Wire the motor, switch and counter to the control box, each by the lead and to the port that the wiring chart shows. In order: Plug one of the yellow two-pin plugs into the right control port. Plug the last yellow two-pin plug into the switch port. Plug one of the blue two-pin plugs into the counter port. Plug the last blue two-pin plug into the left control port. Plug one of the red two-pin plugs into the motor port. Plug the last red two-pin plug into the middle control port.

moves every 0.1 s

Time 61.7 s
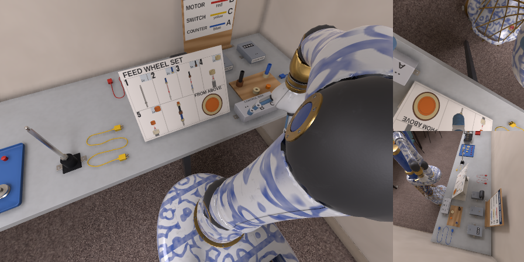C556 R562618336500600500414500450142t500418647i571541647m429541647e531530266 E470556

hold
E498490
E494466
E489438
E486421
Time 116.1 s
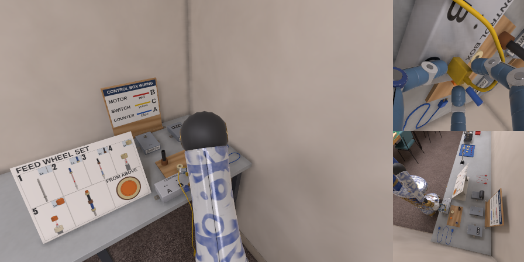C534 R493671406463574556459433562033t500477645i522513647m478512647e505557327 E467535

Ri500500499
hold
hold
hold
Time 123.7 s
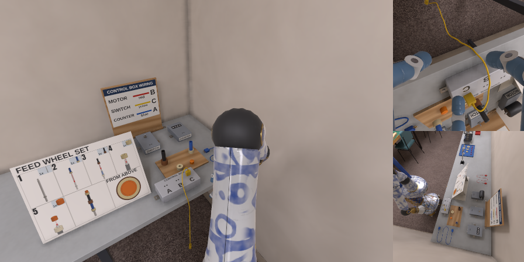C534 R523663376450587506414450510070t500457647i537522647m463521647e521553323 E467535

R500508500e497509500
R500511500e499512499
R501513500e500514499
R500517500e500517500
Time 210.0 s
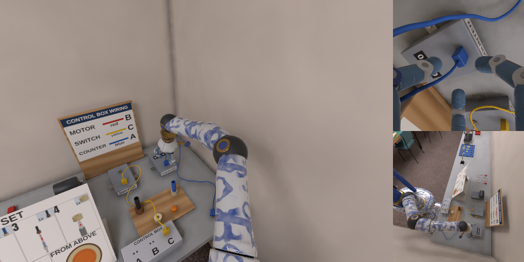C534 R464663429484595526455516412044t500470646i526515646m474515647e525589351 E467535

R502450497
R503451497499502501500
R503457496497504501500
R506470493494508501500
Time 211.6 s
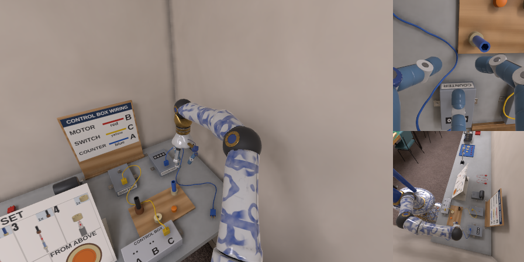C534 R486650404495599485400494493045t500470646i527515646m474515647e530577344 E467535

R517511481489522493500
R517511482489522492500e505503501
R517510482490522491500
R517511482490522491500
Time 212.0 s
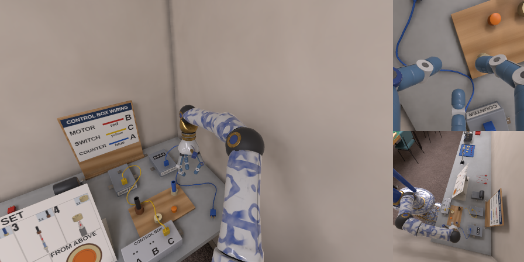C534 R493655396499596473403505523045t500470646i527515646m474515647e532578344 E467535

R516511481490522490500
R517511482490522489500
R517511482491521489500
R517511482491521488500
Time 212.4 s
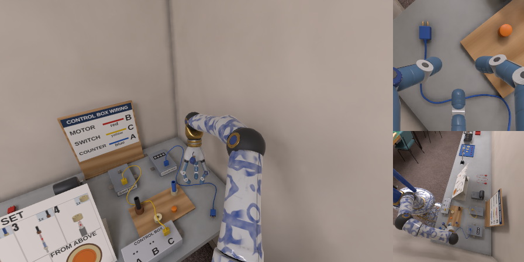C534 R501660387503591458420527553045t500470646i527515646m474515647e533578344 E467535

R517510482491521487500
R517511482491520486500
R517511482492519485500
R517511482492519485500
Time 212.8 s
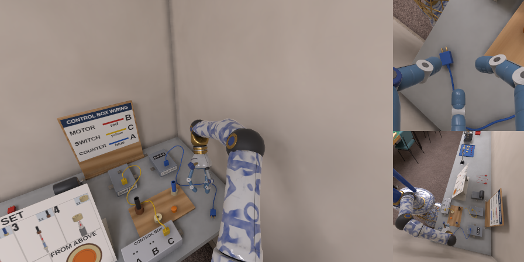C534 R509665379507584446447549569045t500470646i527515646m474515647e533579344 E467535

R516511482492519485500e502506503
R516512482492518484500e502508503
R515513483493516484500
R512517486495513487500
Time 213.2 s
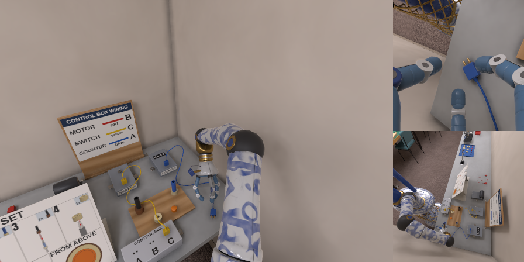C534 R515670371509576435478565573045t500470646i527515646m474515647e533581346 E467535

R510522490496509490500
R506524495497505494500
R502523498499502497500
R500518499
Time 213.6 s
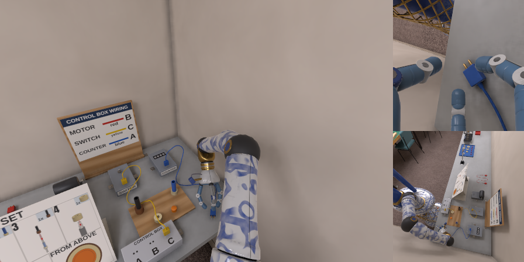C534 R517679369510572432489569571045t500470646i527515646m474515647e533586349 E467535

R500511499
R500505500
hold
hold
hold
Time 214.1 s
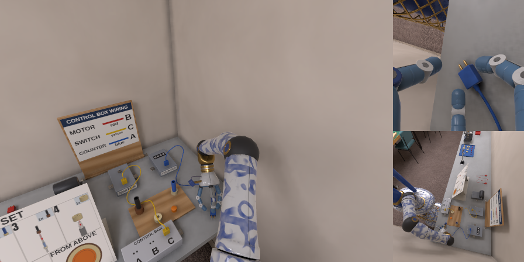C534 R517682369510573432488569572045t500470646i527515646m474515647e532588349 E467535

R502500500500501500500
R504502501500502500500
R505505501501503500500
R504508500501503500500
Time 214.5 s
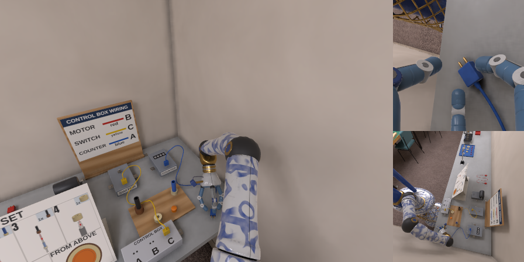C534 R519683369508573432491568573045t500470646i527515646m474515647e533589349 E467535

R502509500
R501510500
R500510500
R500509500
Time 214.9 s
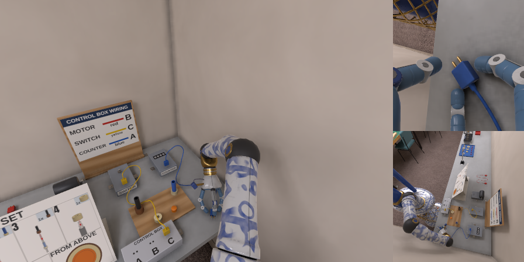C534 R519687369508573432491568573043t500470646i526513646m474513646e534591350 E467535

R500508500
R500507499i500504501
Rm499506501
Ri501507503m498507502
Ri502508503m498508502
Ri502509503
Rt500502500i499507502m502507502
Rt500505500i496504502m504504502
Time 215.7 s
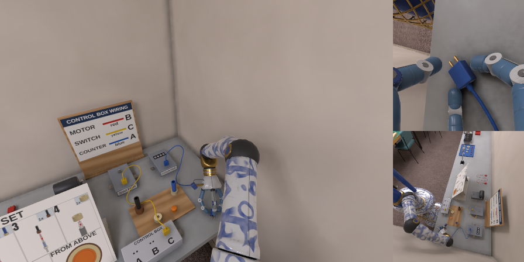C534 R519688370507573432491568573040t500470646i525509645m474509645e534592351 E467535

Ri496503502m504503502
Rt500505500i496503501m505503501
R501504499t500505500i496503501m505503501
Rt500505500i496503501m505503501
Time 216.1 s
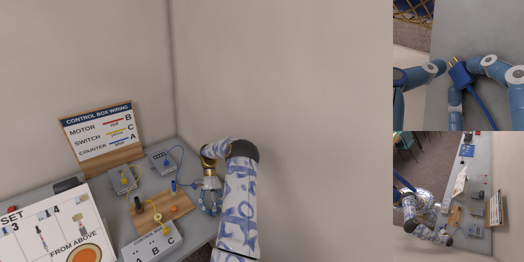C534 R519688369507573432491568573029t500476646i521507645m479507645e534592351 E467535

Rt500505500
Rt500505500i496503501m504503501
Rt500505500i501506501m500505501
Rt500505500
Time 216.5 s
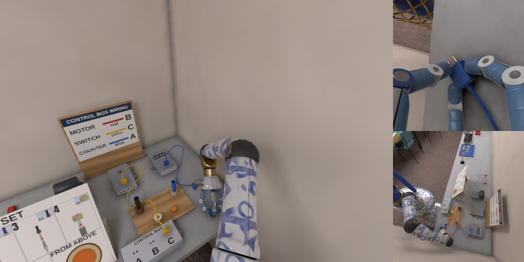C534 R519688369507573432491568573022t500483646i519506645m481506645e534592351 E467535

Rt500505500i501506501
Rt500505500
Rt500505500
Rt500503498i496503500m504502500
Rt500506496i491500497m510499497
Rt500509494i486497495m514496494
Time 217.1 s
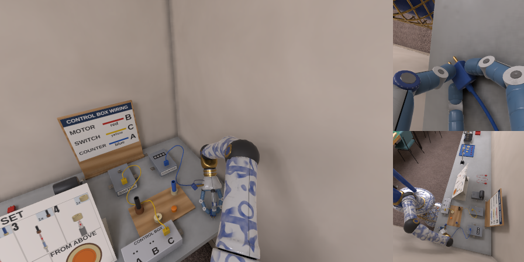C534 R519688369507573432491568573017t500488646i519506645m482506645e534592351 E467535

hold
Rm513497495
Rt500507497
R500500500
R500498500
R500494500
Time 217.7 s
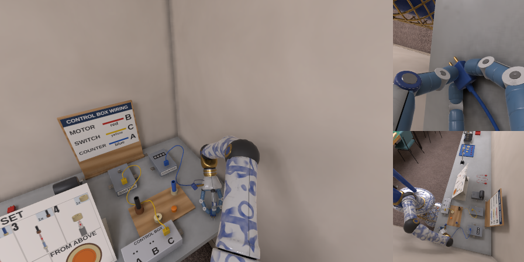C534 R519688369508573432491568573014t500492644i518506645m483506645e534592351 E467535

R500488500t500504498i486497494m514497494e503493497
R500482500t500502499e503490496
R500479500e502488495
R500481500m514496493
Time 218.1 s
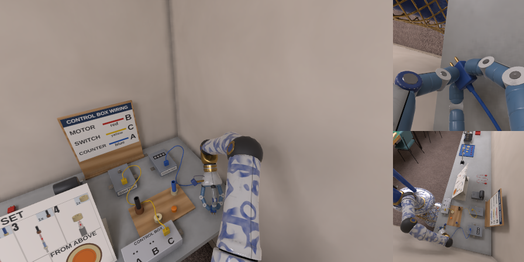C534 R519682369508573433491568573014t500492644i518506645m483507645e535588349 E467535

R500487500t500501499i485497493
R500493500
hold
Rm514497494
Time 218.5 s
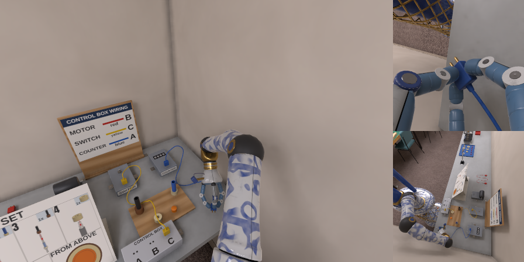C534 R519678369508573432491568573014t500492644i518506645m483506645e535586348 E467535

Rt500501500
R499499500i485498493
R499495500502500500500m515497493
R498490500504499502500
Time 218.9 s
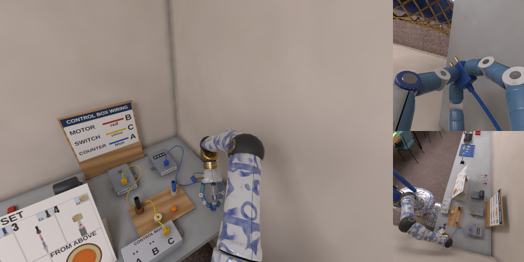C534 R519677369508575434491567574014t500492644i518506645m483506645e535585347 E467535

R497480501507498504500
R495472502511498505500m515498493
R494463502514497507500
R493457502516496508500
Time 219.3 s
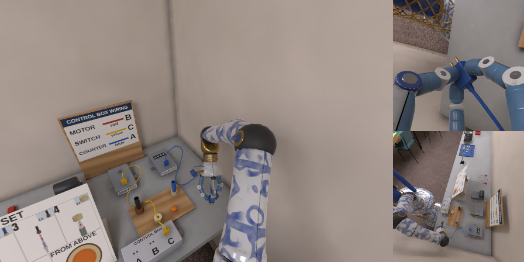C534 R517664370503585448482552584014t500492644i518506645m483507645e536572339 E467535

R492455505517495508500t500500501i484499493e505460462
R491455508517495508500e503466463
R489455514517495508500e499471466
R487456519518495507500t500500499e496476471
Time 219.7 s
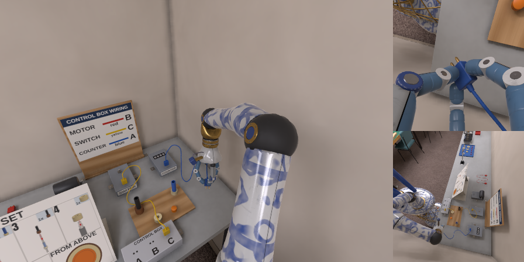C534 R512645376496596472471526592014t500492645i518507645m483507645e537556323 E467535

R485457524518495506500e495481476
R484456527517495506500e495486480
R484456528518495506500m515498493
R484457528518495506500
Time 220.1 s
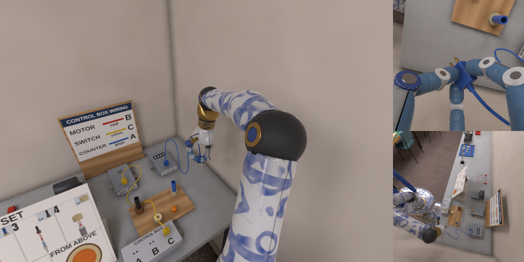C534 R505627388489599498463498593015t500492644i518507645m483507645e534549314 E467535

R484457528518495505500i484499493
R484457529519494504500
R483456528519494504500t500500501
R483456528519495504500
